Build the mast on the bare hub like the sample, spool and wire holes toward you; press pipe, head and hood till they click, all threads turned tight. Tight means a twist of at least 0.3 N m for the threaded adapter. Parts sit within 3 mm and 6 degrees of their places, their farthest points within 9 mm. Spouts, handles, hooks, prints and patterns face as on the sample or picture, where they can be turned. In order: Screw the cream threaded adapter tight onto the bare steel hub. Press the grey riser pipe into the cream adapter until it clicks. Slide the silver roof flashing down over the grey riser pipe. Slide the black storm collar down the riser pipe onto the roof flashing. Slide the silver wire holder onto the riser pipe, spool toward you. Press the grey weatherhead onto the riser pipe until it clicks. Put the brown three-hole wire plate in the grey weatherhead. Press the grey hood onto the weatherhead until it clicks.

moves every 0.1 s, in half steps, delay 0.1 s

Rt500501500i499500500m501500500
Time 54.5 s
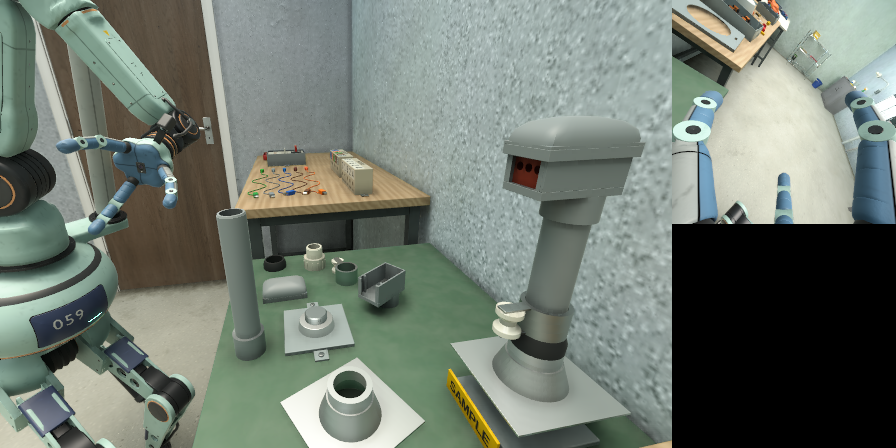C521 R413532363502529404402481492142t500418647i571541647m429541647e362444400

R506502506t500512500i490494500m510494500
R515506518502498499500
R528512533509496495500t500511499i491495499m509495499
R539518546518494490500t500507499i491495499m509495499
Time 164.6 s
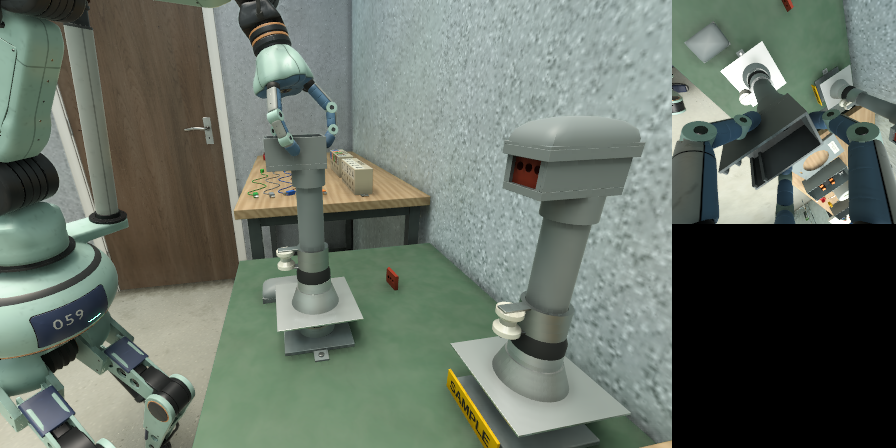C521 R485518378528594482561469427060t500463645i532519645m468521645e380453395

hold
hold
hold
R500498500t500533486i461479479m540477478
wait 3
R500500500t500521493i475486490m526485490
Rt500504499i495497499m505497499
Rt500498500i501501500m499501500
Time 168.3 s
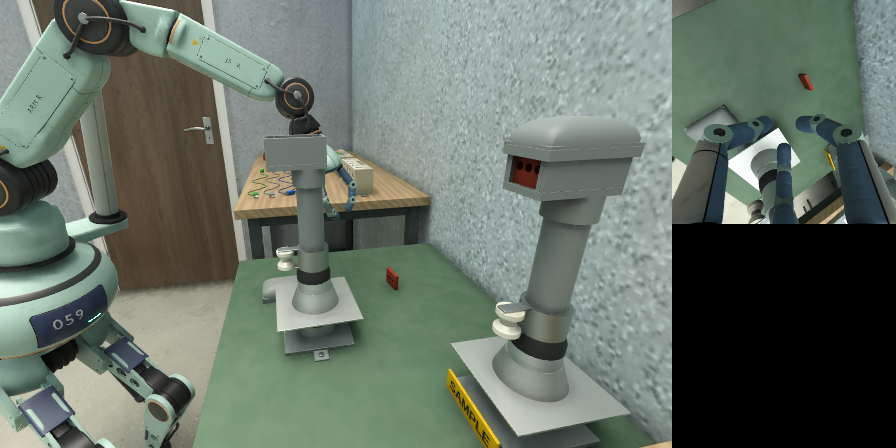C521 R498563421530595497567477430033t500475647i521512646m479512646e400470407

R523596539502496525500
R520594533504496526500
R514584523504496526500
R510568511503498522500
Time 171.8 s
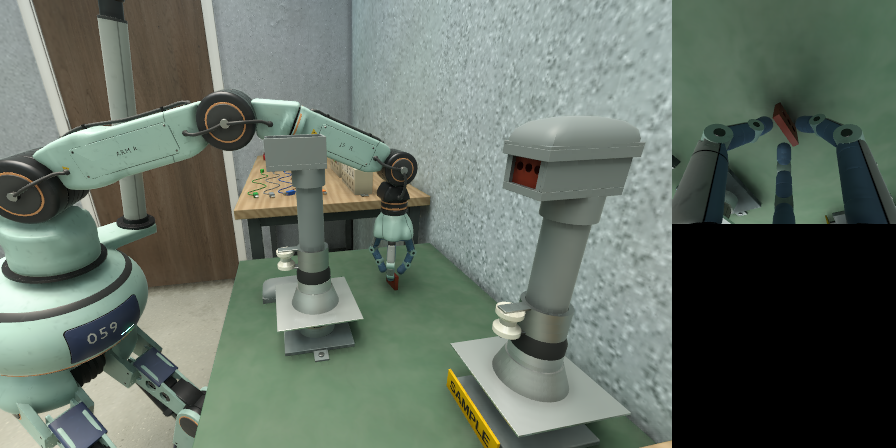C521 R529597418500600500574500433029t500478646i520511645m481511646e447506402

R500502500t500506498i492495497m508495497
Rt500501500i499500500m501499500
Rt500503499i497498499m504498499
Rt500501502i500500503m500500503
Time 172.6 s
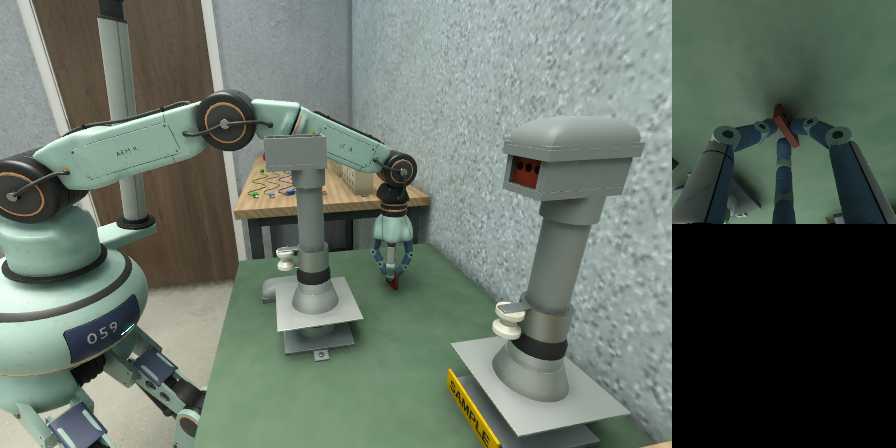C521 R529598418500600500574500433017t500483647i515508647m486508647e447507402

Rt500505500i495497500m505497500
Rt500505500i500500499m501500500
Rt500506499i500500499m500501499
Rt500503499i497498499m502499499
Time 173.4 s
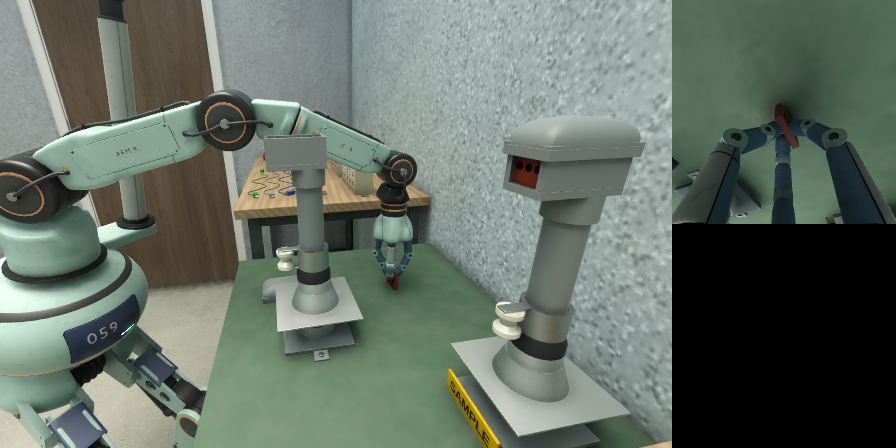C521 R529598418500600500574500433006t500490646i512508647m492502645e447507402

Ri484490491m512498494
Rt500509495
Ri485488490m512500494
R500498500
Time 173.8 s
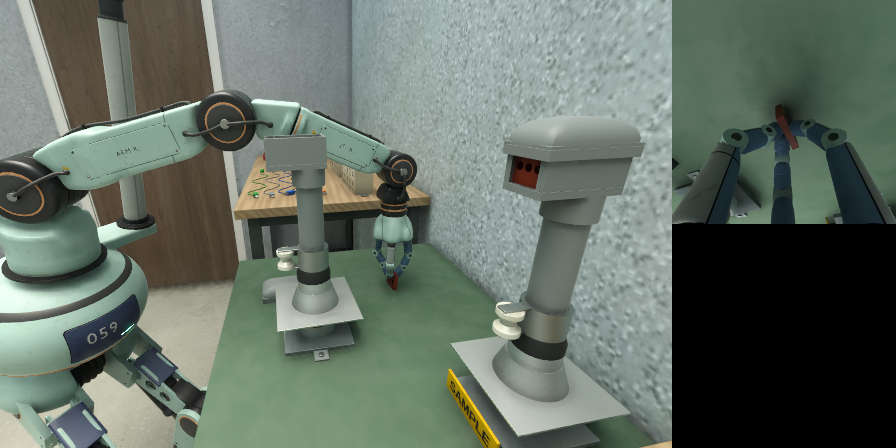C521 R529598418500600500574500433005t500491646i512508647m492502645e447507402

R500486500
R497470499
R492442496i485488490m512501494
R485420494
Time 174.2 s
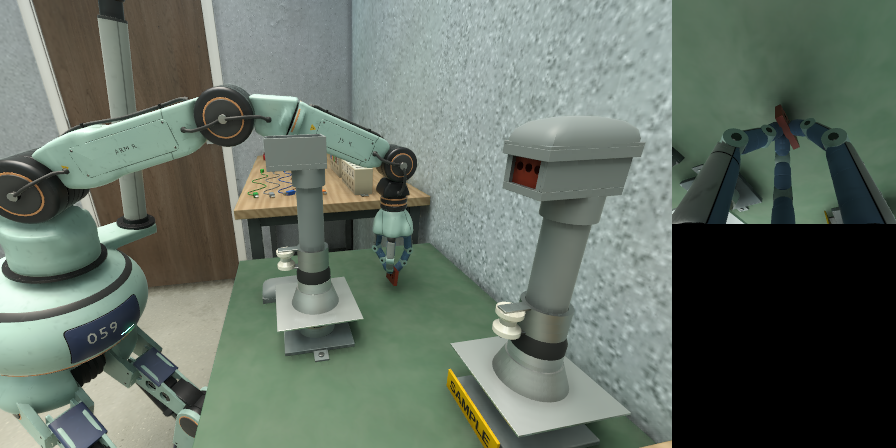C521 R528593417500600500574500433005t500491646i512508647m493502645e446505402

R473408490502500499500
R463406485501500497500
R456402481t501508496i484487490m512501495
R454408482500500500500
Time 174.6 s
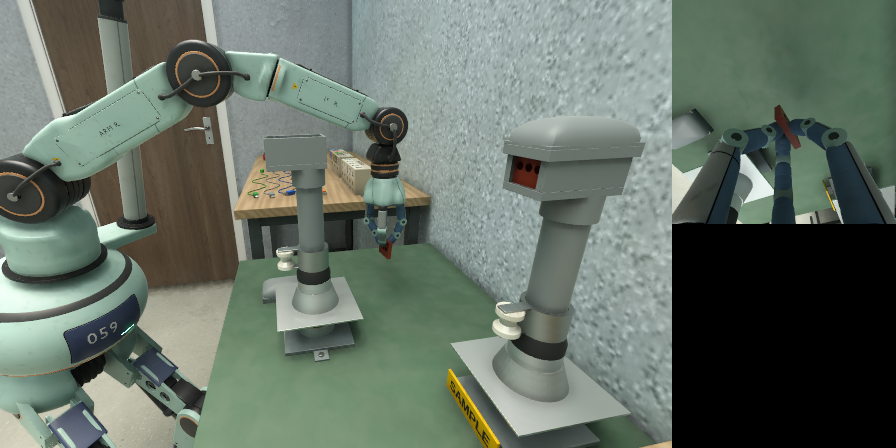C521 R522573415502600501574499433005t500491646i513507648m493503645e440488399

R454410482500500500500
R452408482
R452410482500500500500t500509495i483491490m511495493
R453408484
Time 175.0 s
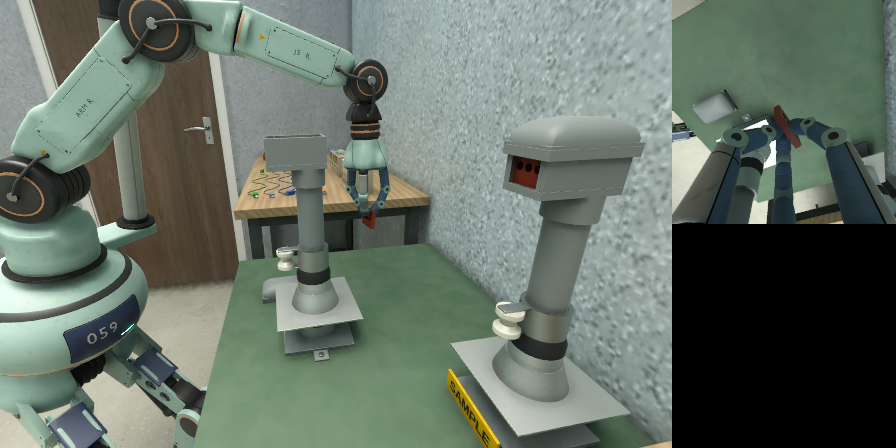C521 R512553411503600501574498433005t500491646i513507648m493503645e428471396

R453408484
R455408486500500500500
R456410483
R454408484i485489490
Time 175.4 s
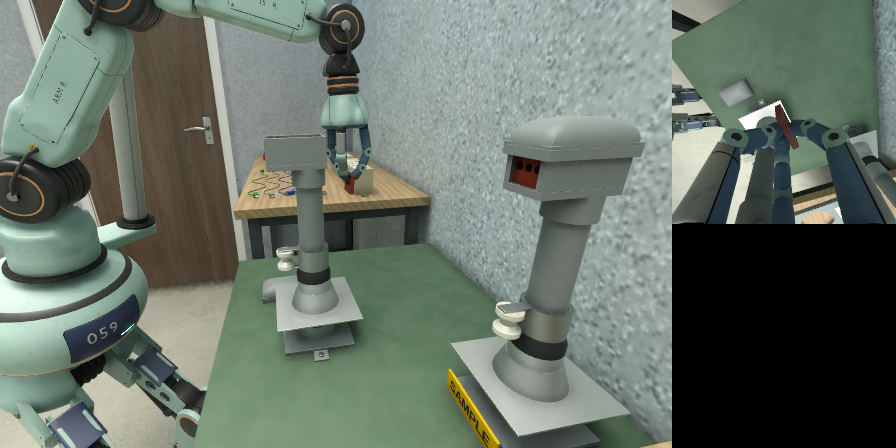C521 R502532408504600501574498433005t500491646i512508647m493502645e415458393

R453410480
R452410476i485488491m512497494
R451414468502502499500
R451422460
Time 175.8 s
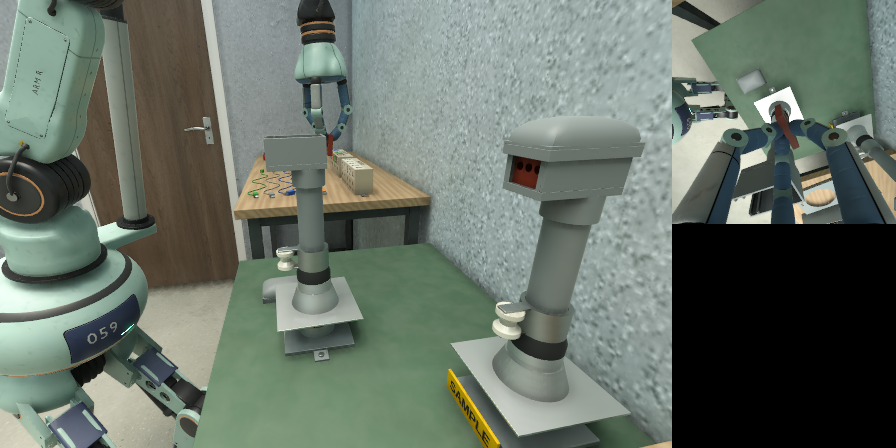C521 R490510402505600502574498432004t500491646i513508647m493502645e400449389

R446434446m512498493
R445446436500500500500
R445462424501500497500
R447480419
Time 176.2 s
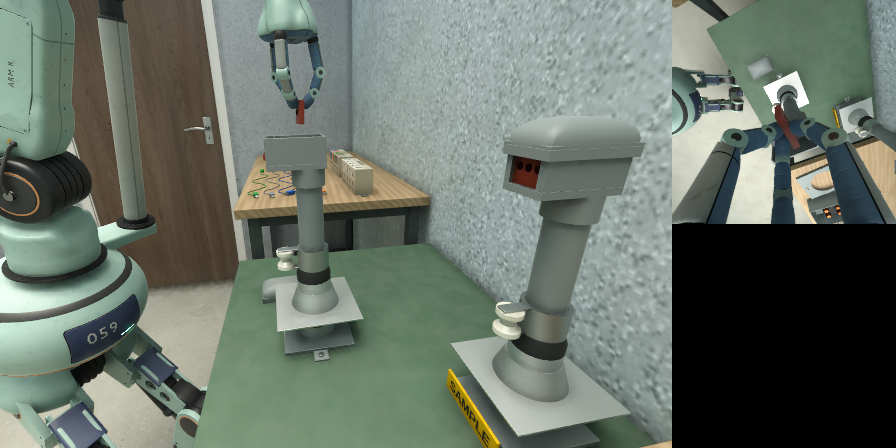C521 R480498390506600502574497432004t500491646i513507648m493502645e390445386

R455502429499500498500
R469520445499500498500
R482526466499500498500i485488490m513499494
R493522485499500498500
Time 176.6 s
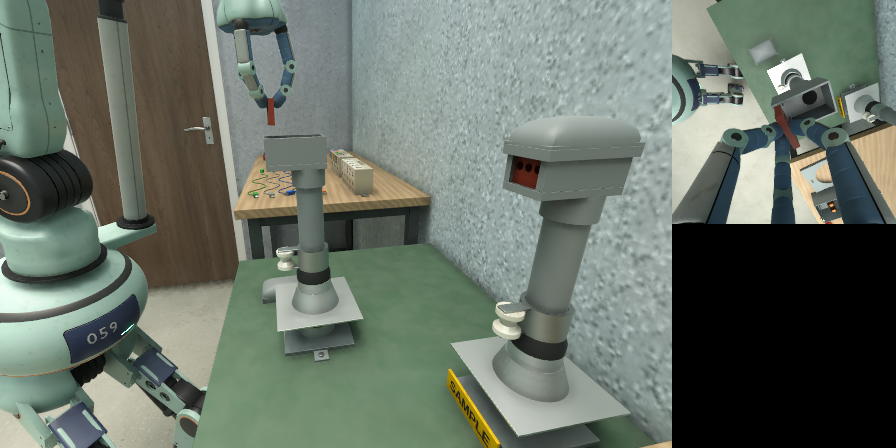C521 R471499376508600503573496432004t500491646i513507648m493502645e379442384

R499512496
hold
hold
hold
hold
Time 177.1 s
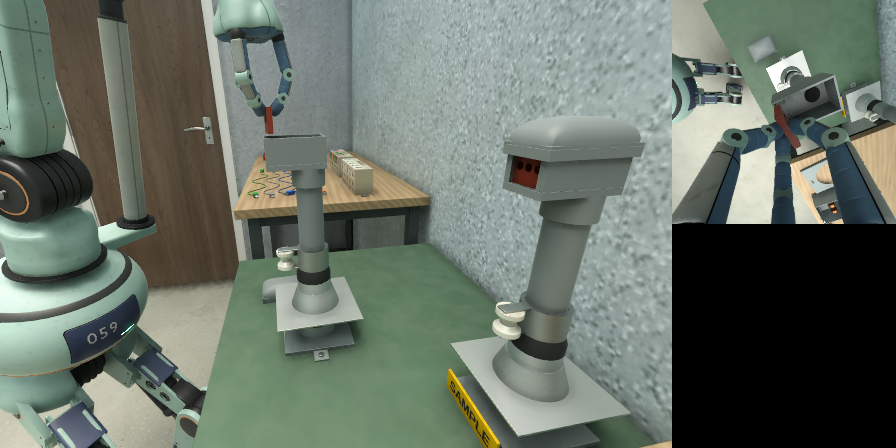C521 R471502375509600503573496432004t500491646i513507648m493502645e378441384

hold
R500502500500502500500
R499506498504508499500
R499510498504508499500
R502510499502504499500
R503510501
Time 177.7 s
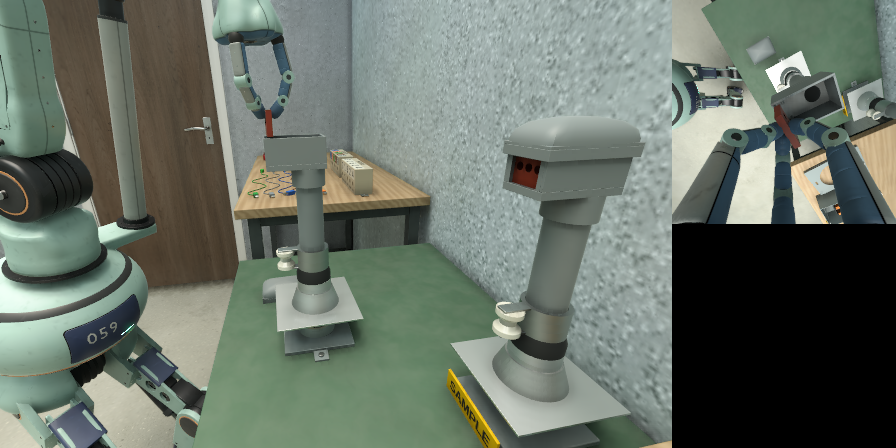C521 R471503375509599504571496429004t500491646i513507648m493502645e378441384

R500510500
R500500500
hold
hold
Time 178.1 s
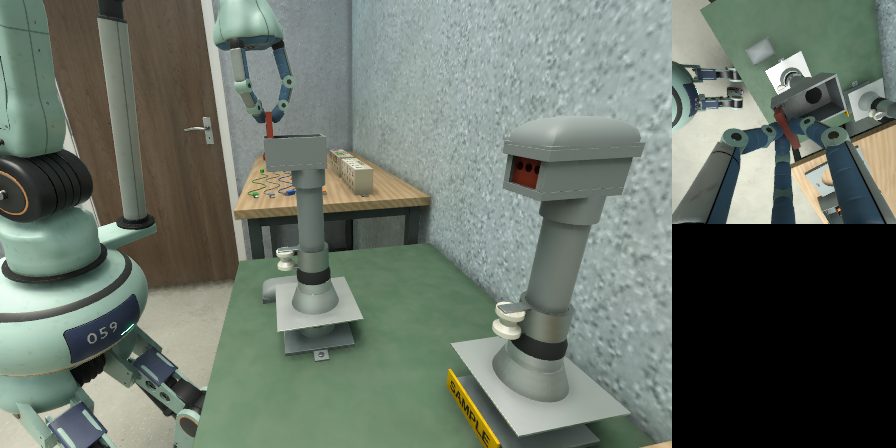C521 R471504375509599504570497429004t500491646i514506647m494502645e378441384

Rm513500494
R500500500
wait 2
R498496501
R498492501
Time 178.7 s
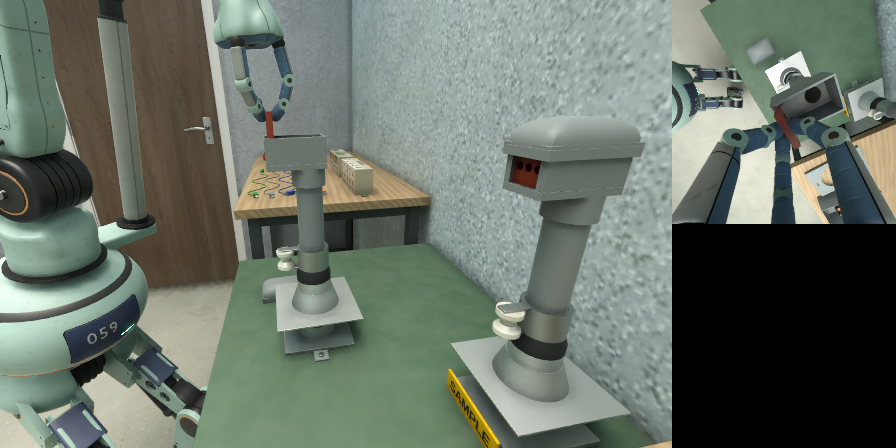C521 R471504375509599504570497429004t500491646i514506647m494502645e378441384

R500490500i482491490m510495493
R502492499
R500496500
R500498500
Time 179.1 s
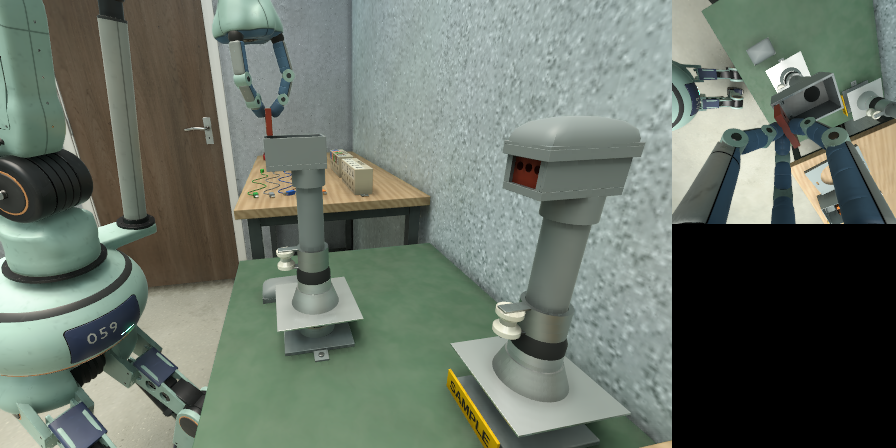C521 R471502375509599504570497429004t500491645i513507647m493502645e378441384

hold
Ri484490491m512497494
hold
hold
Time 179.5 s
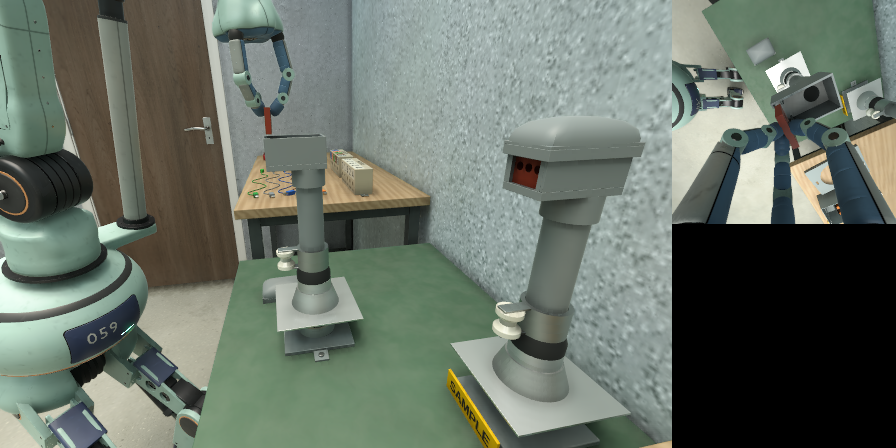C521 R471502375509599504570497429004t500491645i513507647m493501644e378441384

hold
hold
hold
R499506498501498497500i484489490
R499510498
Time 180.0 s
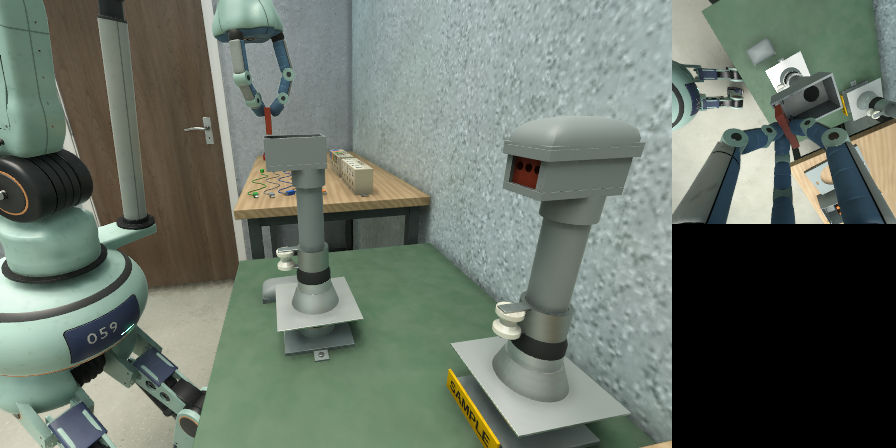C521 R471502375509599505570497429004t500492645i513507648m493501645e378441384

R497510499
R500510500500498500500
R500510500
R500510500
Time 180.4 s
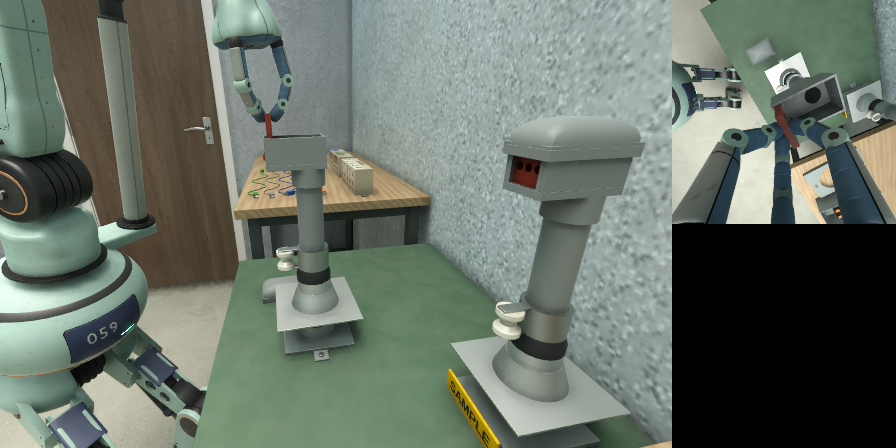C521 R471504375510599505571496430004t500491646i513507647m493501645e377441384

R500510500
R500512500
R500510500
R500510500i485488490m512498493
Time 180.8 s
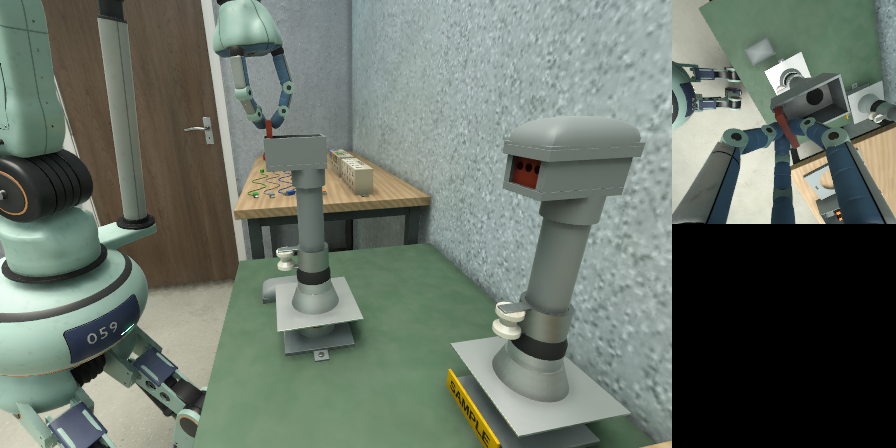C521 R470507375510599505571496430004t500491646i513507647m493501645e377441384

R500510500
R500510500
R500510500
R500510500
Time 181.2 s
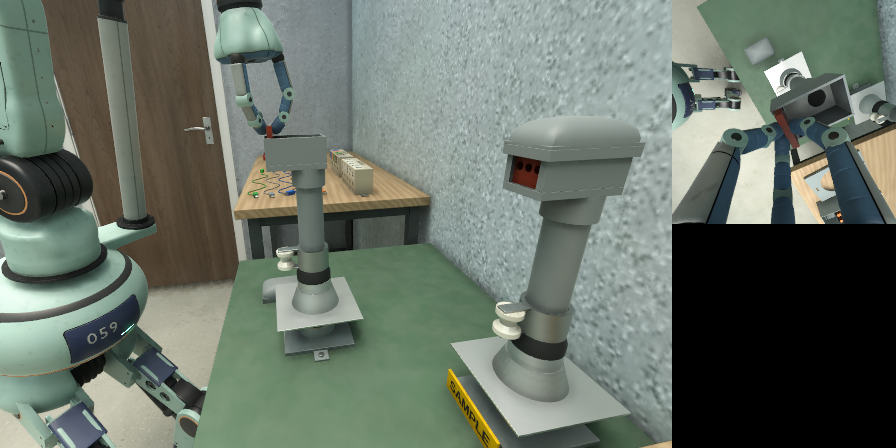C521 R471509375510599505571496430004t500491646i513507647m493501644e377441384

R500510500
R500510500
R500510500
R500512500
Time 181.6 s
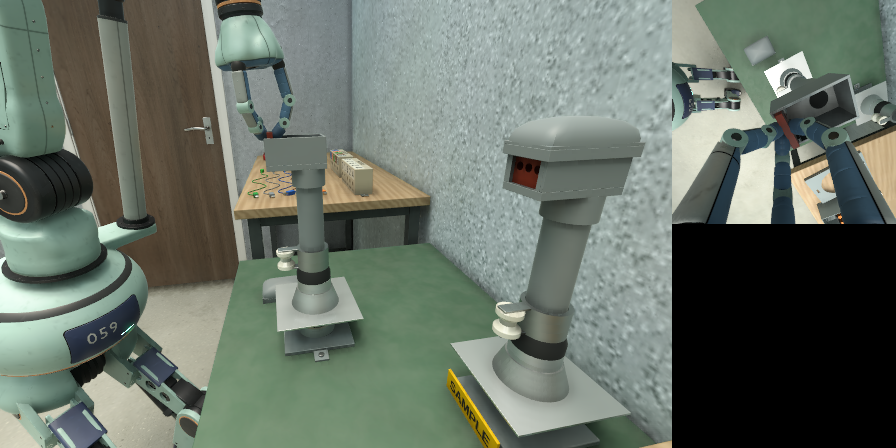C521 R471511375510599505571496430004t500491646i513507647m493501644e377441384

R500510500
R500510500
R500510500
R500508500
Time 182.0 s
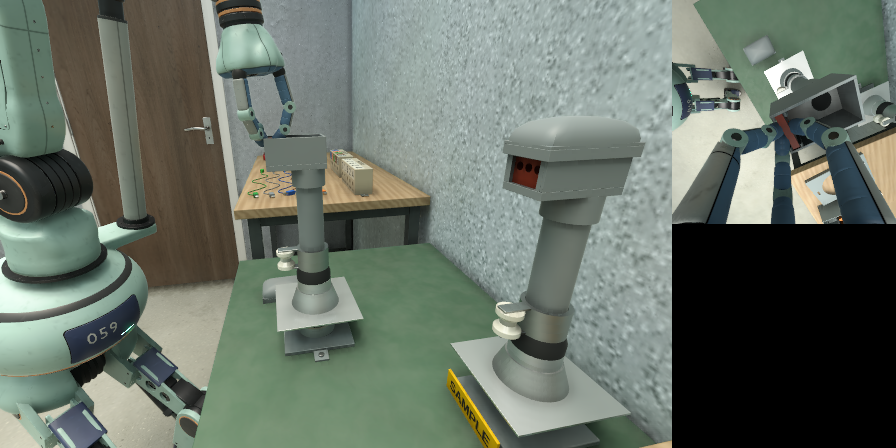C521 R471513375510599505571496430004t500491646i513507647m493501644e378441384

R500500500m511496494
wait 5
Rt500508496i486490492m510497495
Rt500504498i494495497m505499498
Rt500499500i501500500m499500500
Rt500497500i502501500m498501500
Rt500496500i504502500m496502500
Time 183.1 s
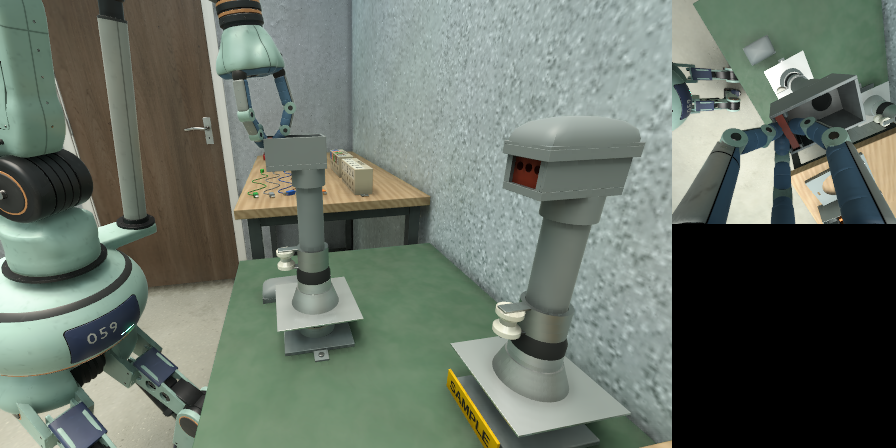C521 R470513375510599505571496430006t500490646i514507648m493501645e378441384

Rt500494500i504503499m494505500
Rt500494500i502502499m494506501
Ri499500499
Rt500498501m496505502
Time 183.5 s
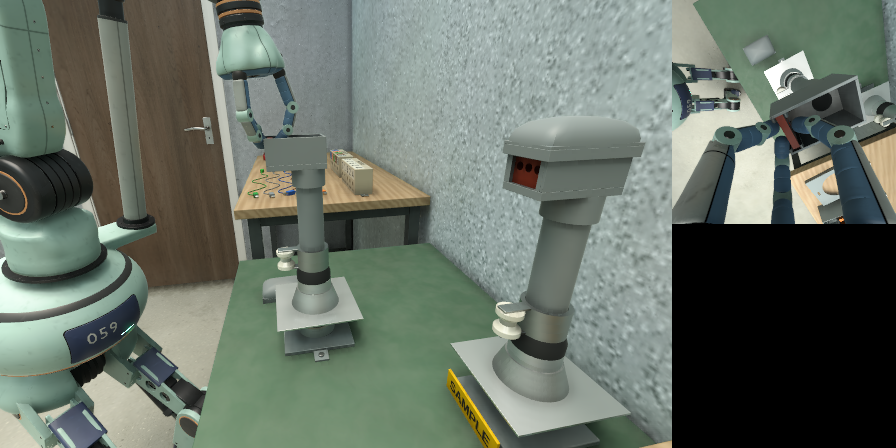C521 R471514375510599505571496430017t500484646i518509647m488505645e378441384

Rm497505502
Ri499500500m497505502
R499500498m497505502
Rm497505502
Rm497505502
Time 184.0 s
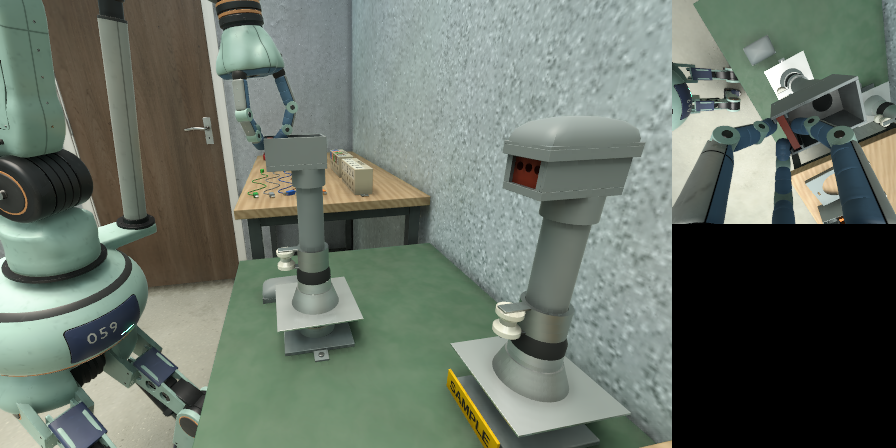C521 R470513375510599505571496430019t500482647i516509647m485507646e377441384

R500500500m497505502
hold
R499500498
Rm498505501
hold
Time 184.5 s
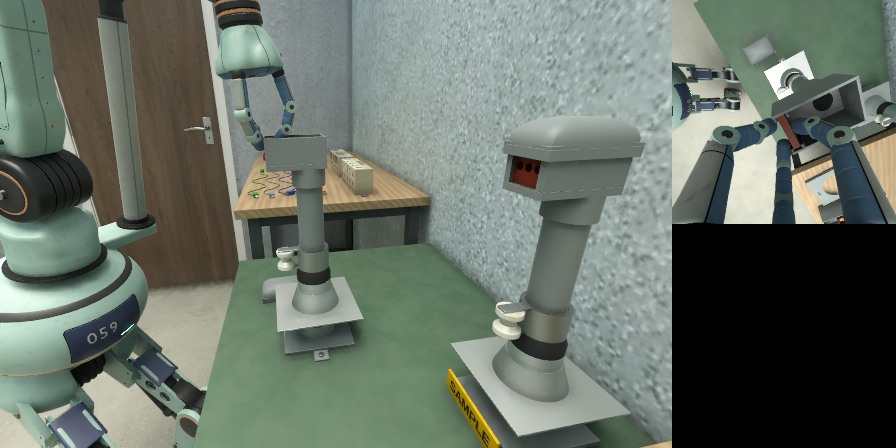C521 R470513375510599505571496430021t500482647i516509647m484509647e377441384

hold
R500492500
R500478500t500498500i501501500m496505501
R491474516501498496500t500486500i513507500m485511500
R476478542500494494500t500474499i524514499m474517497
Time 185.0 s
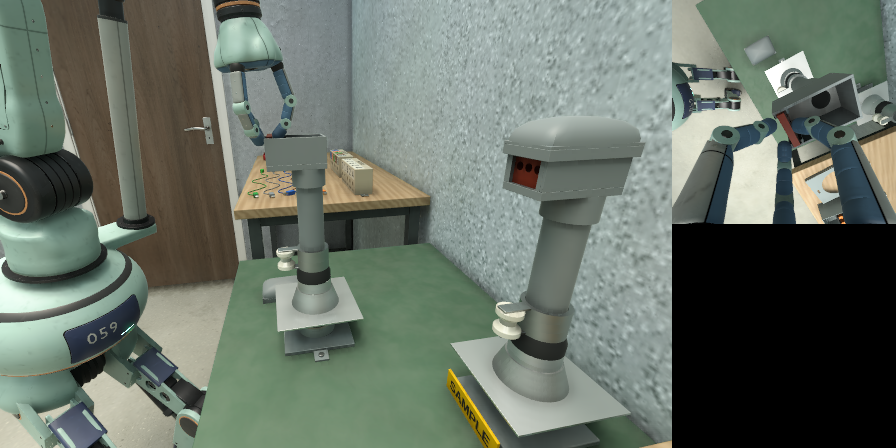C521 R470510375511599505571496430025t500481647i517510647m481513648e377441384

R463494565500488487500t500466500i530518500m469517498
R458518577499482479500t500471500i525515500m477511499
R460544575498478475500
R467564566496474474500m496501500
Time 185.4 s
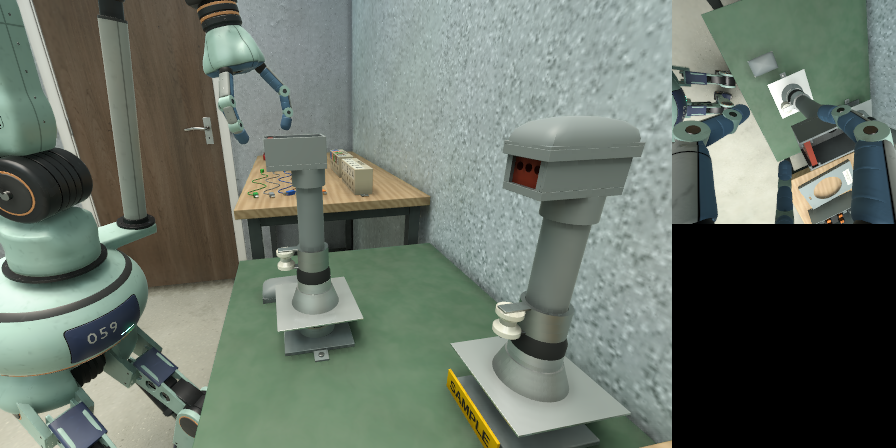C521 R461513391524597506578484440098t500443647i548528647m450530646e359439384

R479580551495474479500
R488590540494474483500
R493596530492474490500
R498598524492474494500
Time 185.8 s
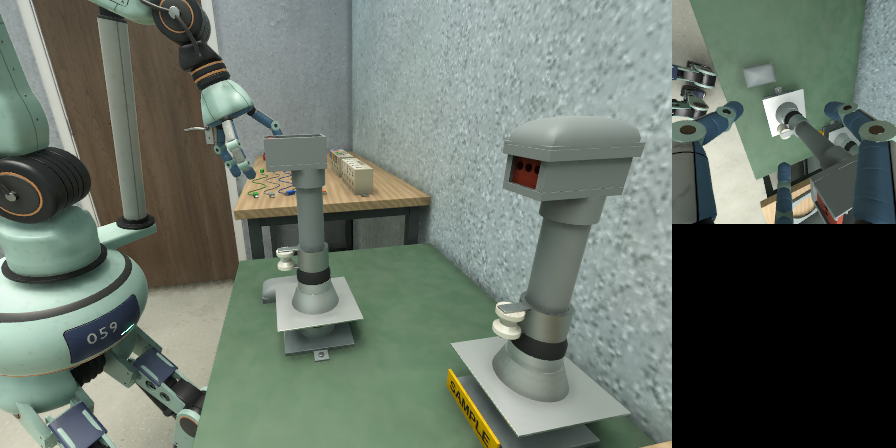C521 R458532401536593507586470458102t500441647i551530647m449530646e357439382

R501598521489474499500
R503600520489472504500
R505600521489472510500
R504596520488474515500
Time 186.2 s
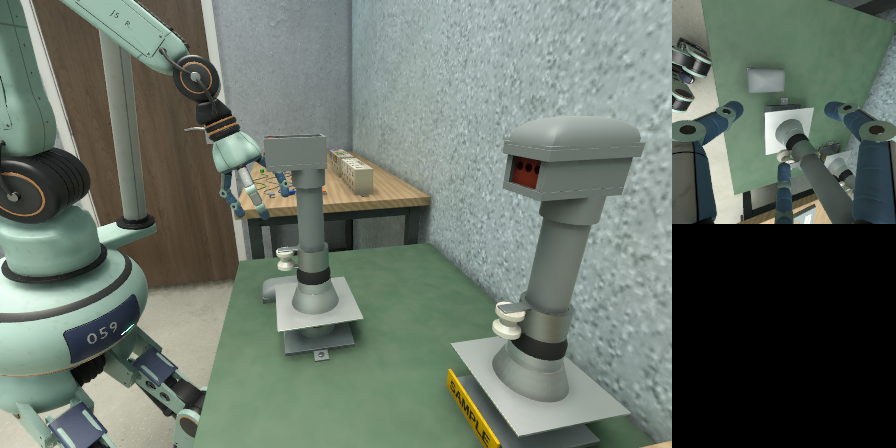C521 R459554405532595506593470479102t500441647i551530647m449530646e373440384

R504596520489474516500
R504596520491474518500
R504594518492472522500
R503586516492474522500
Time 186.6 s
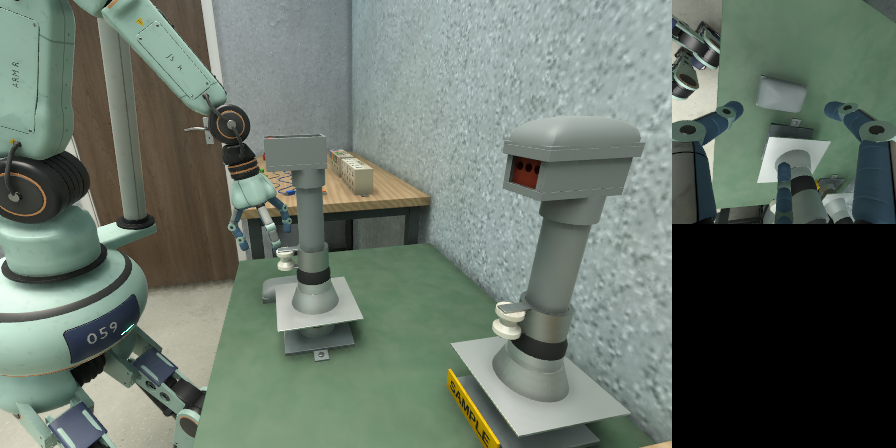C521 R459576410517599503599483500102t500441647i551530647m449530646e395447389

R502576512492476520500
R502562506494476519500
R503542501497482516500
R502526499499488511500
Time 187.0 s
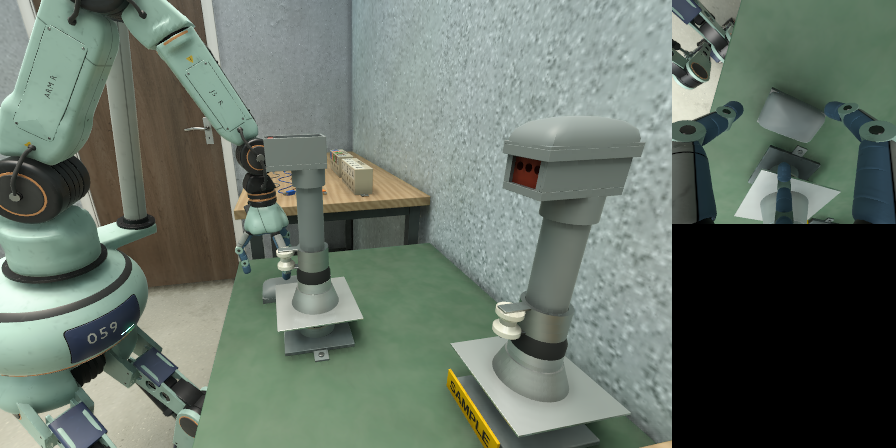C521 R459589411503600501599497516102t500441647i551530647m449530646e408454393

R500512500499494504500
hold
hold
hold
hold
